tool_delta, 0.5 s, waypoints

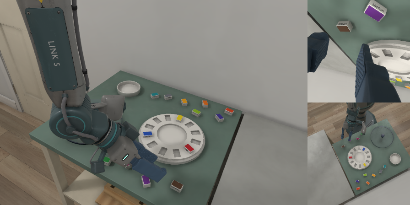R 15 470 372, 64 75 16, -40 15 90, 43. Base. Camera 1336, 3 60 80, 100 -4 0

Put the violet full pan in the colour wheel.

R534523514502476526500 B500500500
